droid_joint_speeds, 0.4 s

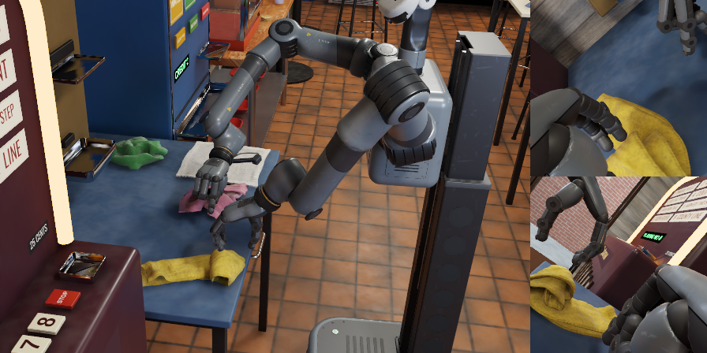R joints 94 41 -109 89 -133 -19 -133, 520 119 840, 12 52 -84, 18 82 54, 0, tips 24 43 81, 23 47 124, 6 44 75, -13 40 67. L joints -19 137 -19 143 1 -27 127, 427 275 854, 5 2 -100, -100 4 -5, 50, tips 17 -13 124, 27 -80 125, 6 -80 125, -16 -80 121. Torso joints 573. Base. Camera 279 1497 1705, 6 -87 -48, -100 -9 3

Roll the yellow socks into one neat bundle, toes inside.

[0.00, 0.00, 0.00, 0.00, 0.00, 0.00, 0.00, 1.00, 0.000, 0.000, 0.000, 0.000, 0.000, 0.000, 0.000, 0.000, 0.000, 0.000, 0.000, 0.000, -0.01, 0.23, -0.12, -0.01, -0.47, 0.07, 0.56, 0.48, 0.000, 0.000, 0.000, 0.000, 0.000, 0.000, 0.000, 0.000, 0.000, 0.000, 0.000, 0.000, 0.001, 0.000, 0.000, 0.000]
